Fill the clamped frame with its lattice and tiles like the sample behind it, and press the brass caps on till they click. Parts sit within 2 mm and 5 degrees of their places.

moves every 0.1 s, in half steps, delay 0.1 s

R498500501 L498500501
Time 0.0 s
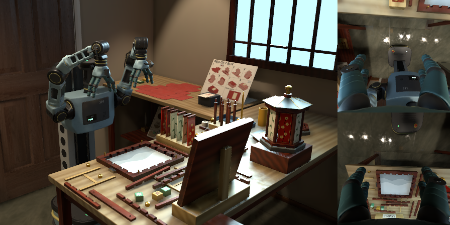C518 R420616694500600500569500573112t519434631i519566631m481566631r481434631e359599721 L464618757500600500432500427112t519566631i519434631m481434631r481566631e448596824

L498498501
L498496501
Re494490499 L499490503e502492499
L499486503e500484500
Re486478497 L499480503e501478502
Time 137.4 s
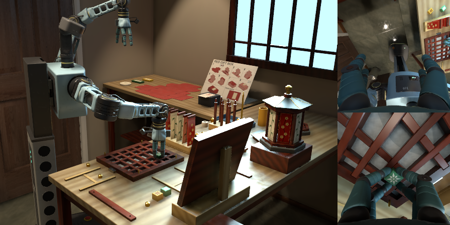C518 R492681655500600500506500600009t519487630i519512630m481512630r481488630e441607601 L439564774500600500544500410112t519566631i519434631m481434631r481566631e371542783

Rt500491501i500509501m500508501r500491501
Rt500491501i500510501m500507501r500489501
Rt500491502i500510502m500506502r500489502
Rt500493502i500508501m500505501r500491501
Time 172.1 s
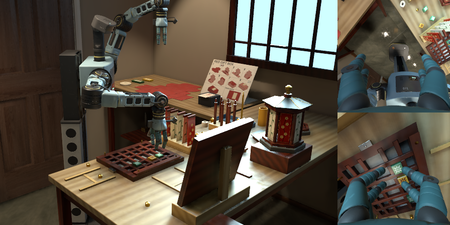C518 R491669658499600501531501405033t518475631i519525631m481525631r481476631e419605635 L495564793500600500502500400112t519566631i519434631m481434631r481566631e437542829

B552548434
B551546436
B549544438
B546542442
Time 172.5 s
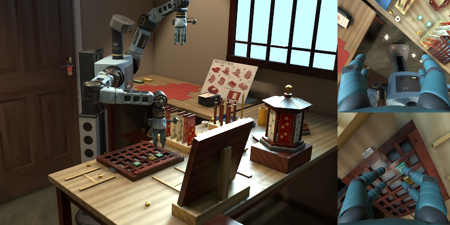C518 R492669661499600501512501401033t518475631i519525631m481525631r481476631e416605653 L522564793500600500482500402112t519566631i519434631m481434631r481566631e472542840

B542540446
B538536451
B534532456
B529528462
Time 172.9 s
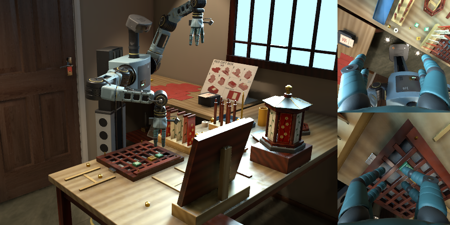C518 R493669664499600501495501400033t518475631i519525631m481525631r481476631e417605668 L545564789500600500466500406112t519566631i519434631m481434631r481566631e503542844

B524524468
B519519475
B514513482
B508508489
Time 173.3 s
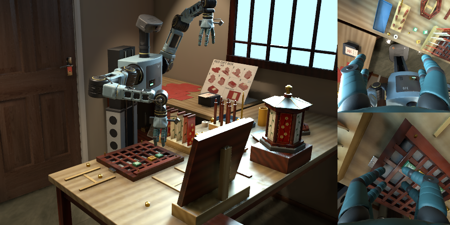C518 R493669666499600501485501401033t518475631i519525631m481525631r481476631e418605678 L558564785500600500457500410112t519566631i519434631m481434631r481566631e521542844

hold
hold
hold
hold
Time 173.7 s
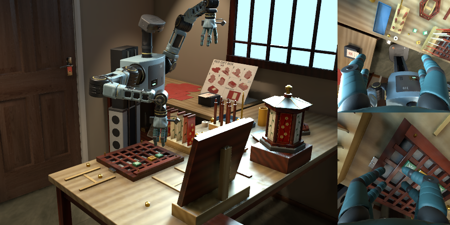C518 R493669666499600501483501401033t518475631i519525631m481525631r481476631e418605679 L559564784500600500455500410112t519566631i519434631m481434631r481566631e525542844

hold
hold
hold
hold
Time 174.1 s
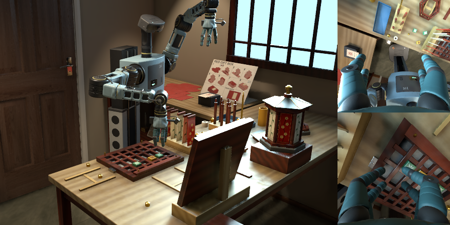C518 R493669666499600501484501401033t518475631i519525631m481525631r481476631e419605679 L560564784500600500456500410112t519566631i519434631m481434631r481566631e525542844

hold
hold
hold
R499492503t500504500i500496500m500495500r500505500
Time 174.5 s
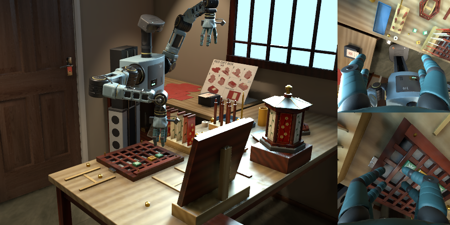C518 R493669666499600501484501401033t518475631i519525631m481525631r481476631e419605679 L559564784500600500456500410112t519566631i519434631m481434631r481566631e525542844

R499480503500498500500
R501458504500494500500t500504500i500496500m500495500
R502436506500490500500t500501500m500497499r500503499
R508406512500484500500t500506498i500490497m500489497r500511497
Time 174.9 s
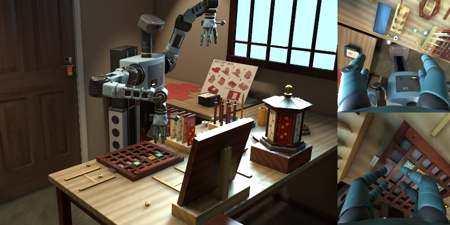C518 R493664666499600501486501401025t518480631i519520631m481520631r481480631e418605679 L559564784500600500456500410112t519566631i519434631m481434631r481566631e525542844

R518382520500478500500t500502500i500497499m500496499r500504499
R533366536500472500500t500507498i500490497m500489497r500511497
R549364554500466500500t500498502i500503502m500505502r500495502
R571382575500462500500t500497501i500504502r500494502
